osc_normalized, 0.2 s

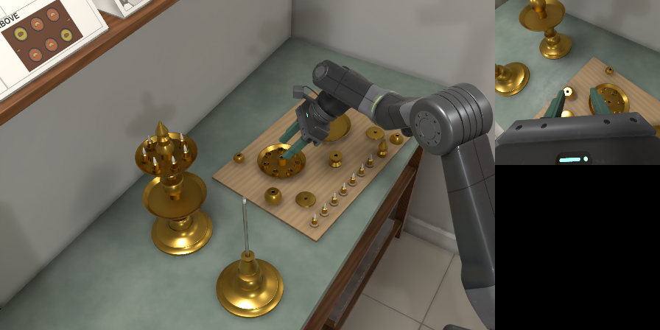R 618 -394 970, 58 28 -77, 43 -90 -1, 48. Base. Camera 346 550 1912, 26 -65 -72, -94 -34 -4

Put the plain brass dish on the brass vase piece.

[-0.041, -0.298, -0.064, -0.004, 0.004, -0.195, 0.20, 0.000, 0.000, 0.000]
